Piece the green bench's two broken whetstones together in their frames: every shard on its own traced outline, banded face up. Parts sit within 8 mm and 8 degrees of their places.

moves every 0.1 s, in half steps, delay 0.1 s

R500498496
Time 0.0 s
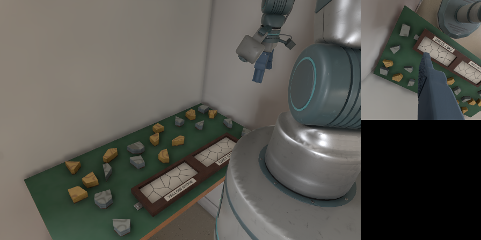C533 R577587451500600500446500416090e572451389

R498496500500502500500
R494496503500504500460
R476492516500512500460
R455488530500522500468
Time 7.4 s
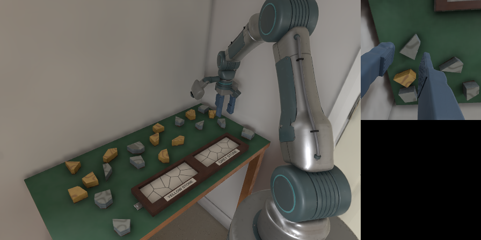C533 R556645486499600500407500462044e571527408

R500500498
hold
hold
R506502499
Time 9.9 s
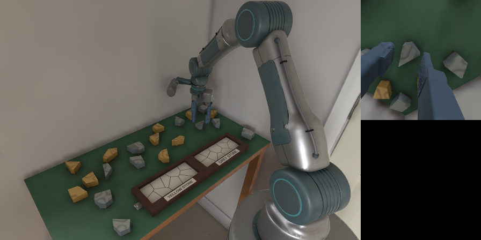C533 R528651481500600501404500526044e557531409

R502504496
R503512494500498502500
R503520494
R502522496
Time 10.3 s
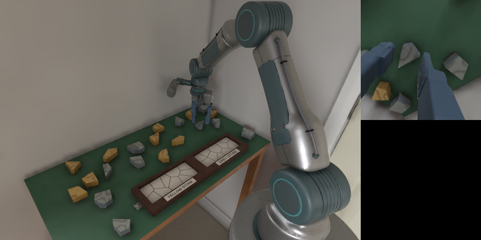C533 R529653481499600501403499525044e557532410

R502520496
R502512496
R502504496
hold
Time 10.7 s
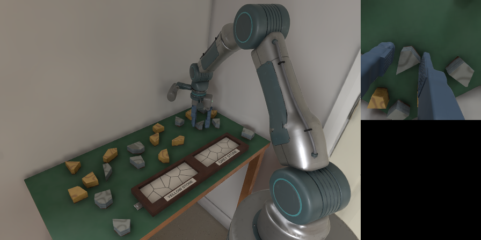C533 R529657480499600500403499525044e557533411

R500498498500500500481
hold
hold
hold
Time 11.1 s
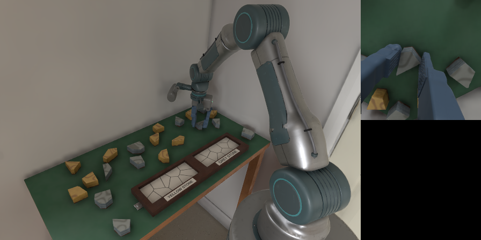C533 R529657481499600500403499525033e557533411

hold
hold
R502490498
R502482498
R502468496500496500500
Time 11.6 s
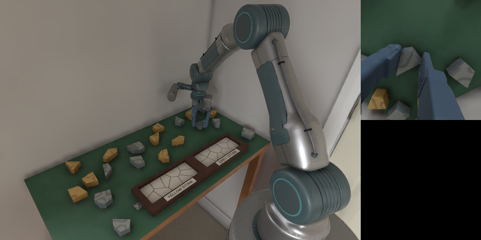C533 R529656481499600500403499525033e557532411

R503458492500490500500
R508448483500472500500
R515446471500452500500
R520450460500428500500
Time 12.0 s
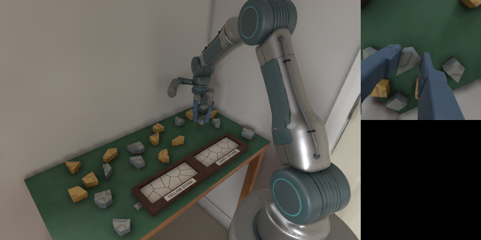C533 R530647478499600500400499506033e559527405

R525458452498414498500
R527470448498406498500
R529482447498402498500
R529492447498400500500
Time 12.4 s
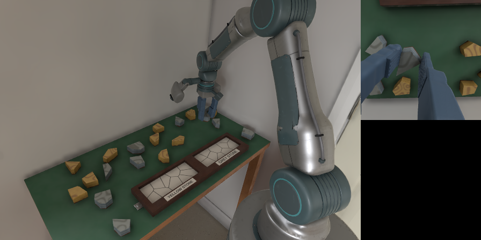C533 R536641468499600500417499445033e563520396

R529494447498400500500
R529496447500402500500
R529496447500402498500
R527498446500402498500
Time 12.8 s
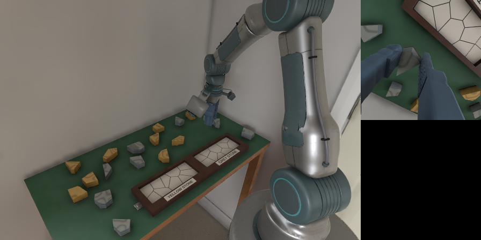C533 R542641457500600500473500404033e567515389

R527498446498402498500
R527496446498402500500
R529496447500400500500
R529500447500400500500
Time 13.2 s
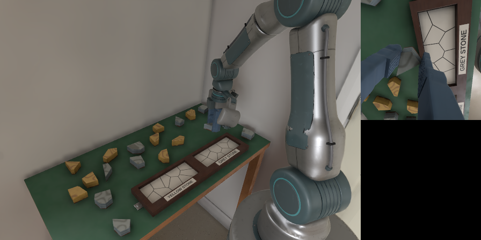C533 R547641447500600500542500409033e570511381

R529504447500402500500
R527510446500402500500
R527514448500404500500
R523518454500416498500
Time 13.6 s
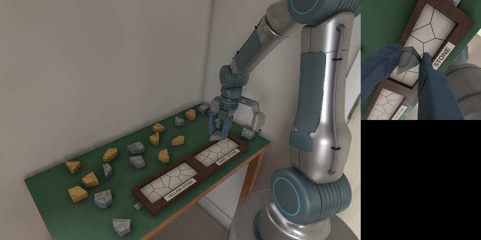C533 R553643436499600500590501457033e573509375

R520516464500432498500
R512512475500456500500
R508506485500476500500
R503502492
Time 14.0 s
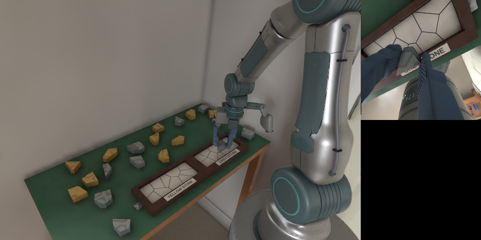C533 R556646431500600500600500491033e573508373

hold
hold
hold
R504508498
R504518498498500500500
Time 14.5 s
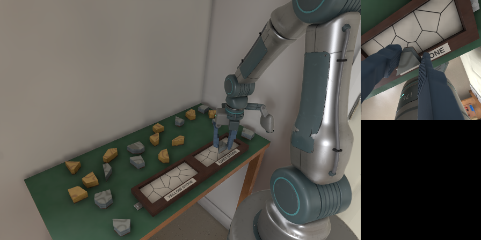C533 R556647431500600500600500492033e573509374

R504522498
R502518498
R500516498
R500512498
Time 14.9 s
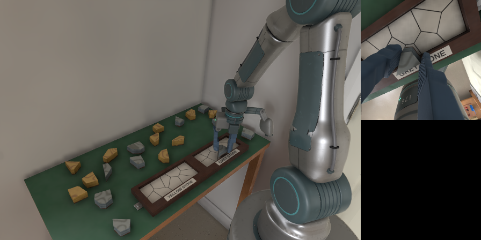C533 R556652431500600499600500492033e572510379

R500510498
R502510496
R502508496
R502504496
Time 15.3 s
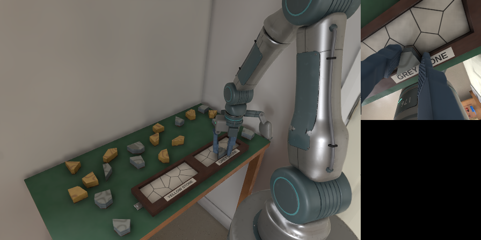C533 R557655431500600499600500492033e572511381

hold
hold
R500500498500500500510
R500500498500500500506
hold
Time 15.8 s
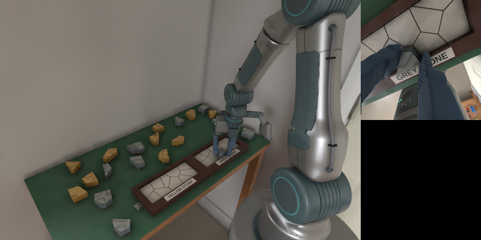C533 R557655431500600499600500492041e572511381

hold
hold
hold
R502488498
R502476496
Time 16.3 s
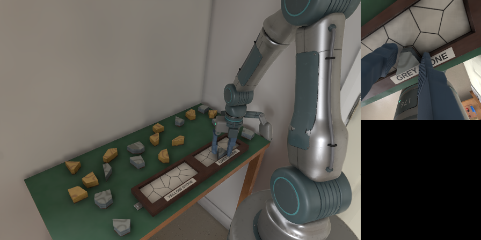C533 R557654431500600499600500492039e572511381

R499462494
R491454487500504500508
R471454471500514500500
R450462451500526500500
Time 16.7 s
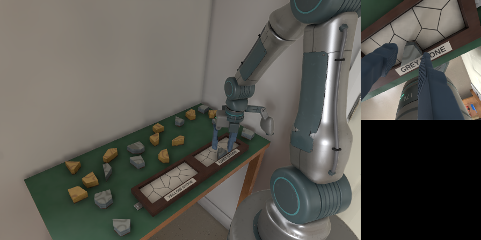C533 R554646428500600499599500488039e573508372

R427478429500536500500
R412490411500544500500
R403496402500548502500
R401498400500550502500
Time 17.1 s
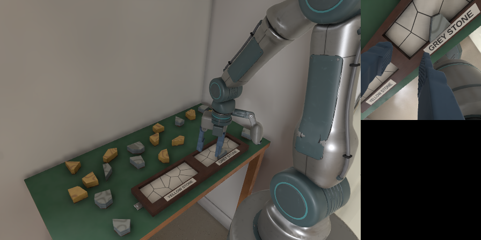C533 R537643412501600500591499460047e571506362

R401500400498550502500
R399500400498550504500
R399498400498550504500
R399498400498550504500
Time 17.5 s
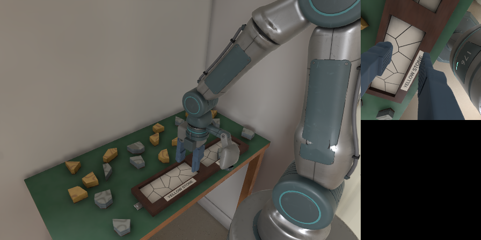C533 R517643392501600501571500430047e566506356

R399500400498550504500
R399502400498550504500
R399504400498550502500
R399510402498550502500
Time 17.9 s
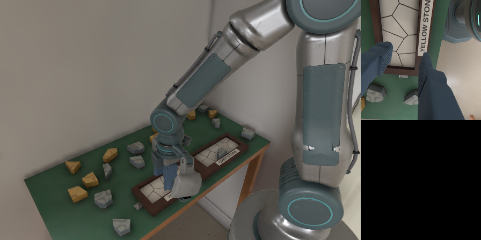C533 R496644372501600501542501409047e556508353

R399518402498550504500
R403524404498548504500
R416526415498542504500
R430526431498534504500
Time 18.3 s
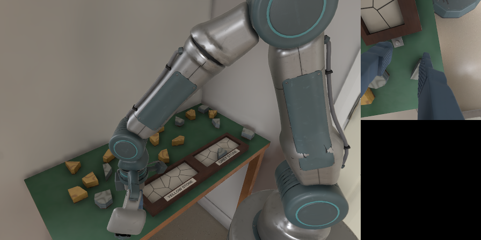C533 R477648353500600501510501401047e540513348

R456520456498522502500
R478514476498512502500
R493506491
hold
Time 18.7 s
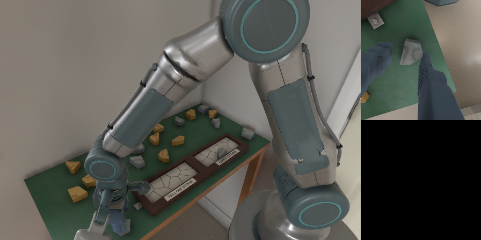C533 R470652347500600501499501400047e534516346

R502498502498500502500
R502498502
hold
hold
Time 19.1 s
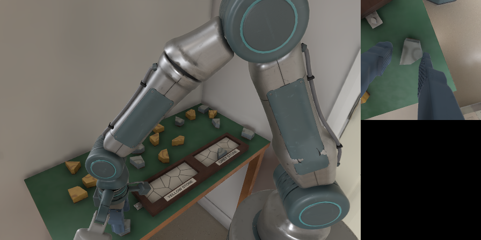C533 R470652347499600500499500400047e534516346

hold
hold
R504498502
hold
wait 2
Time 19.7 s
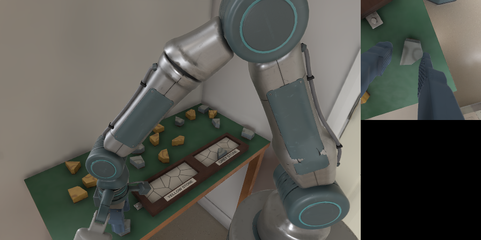C533 R470652347499600500499500400047e534516346

R502500498
R504504496
R505508494500500498500
R505510494
R502514496
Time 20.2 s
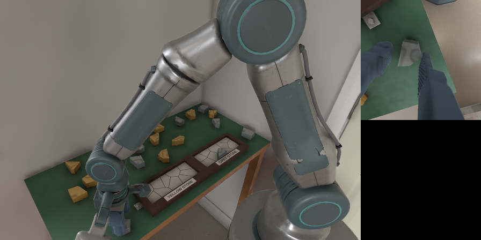C533 R470654346500600500499500400047e532517346

R504516498
R504516500
R502512500
R502506502
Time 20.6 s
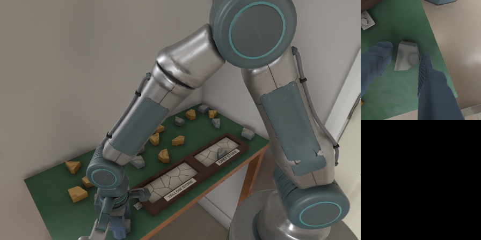C533 R471657346500600500499500400047e530518346

R502502502
R504500502
hold
hold
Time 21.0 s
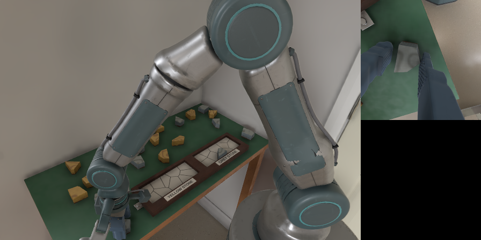C533 R471658346500600500499500400047e529519346

R502498500500500500482
hold
hold
hold
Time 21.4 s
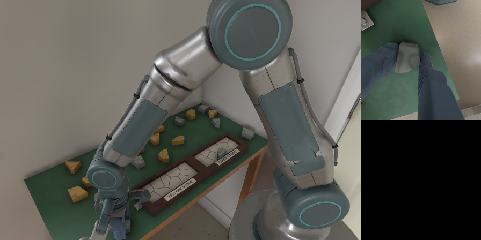C533 R471658346500600500499500400037e529519346

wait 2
R502490500
R504482502
R506468505500502500500
R511456511500508500500
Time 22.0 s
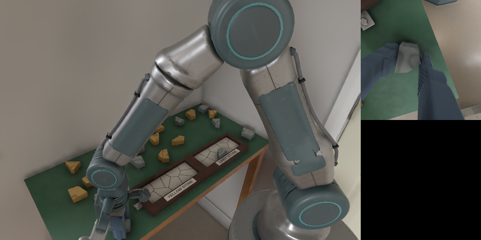C533 R471656346500600500499500400037e532517346

R525446529500520500500
R545444551500536500500
R565446573500552500500
R578450588502564500500
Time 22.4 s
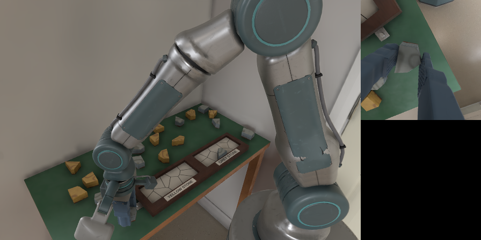C533 R477646354500600499481499402037e544511349

R587462597502568500500
R589474599502570498500
R589488599502572498500
R589494599502572498500
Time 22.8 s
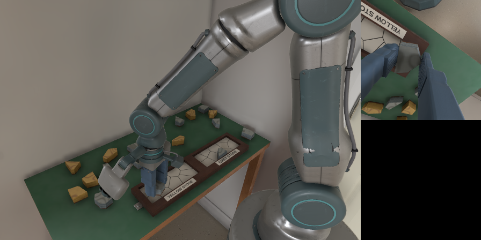C533 R494639373499600499437498422037e559507353

R589498599502572498500
R589498599502572498500
R589498599502572498500
R589498599502572498500
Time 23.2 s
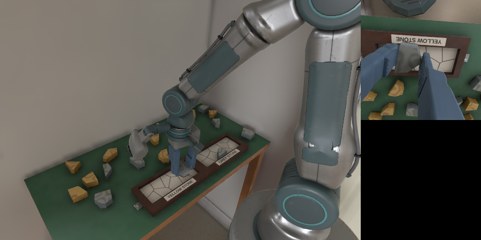C533 R510639391499600498409498458037e565506356

R589498599502572498500
R589500599502572496500
R589502599502572496500
R587508599502572496500
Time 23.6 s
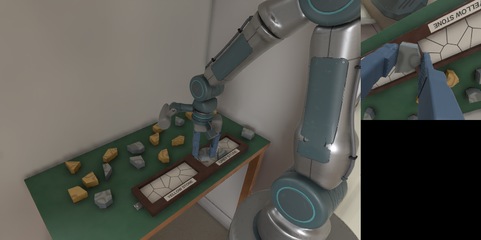C533 R530639414498600498401499514037e570506363

R587516599502572498500
R585522597502570498500
R576526584502560498500
R562526568502550496500
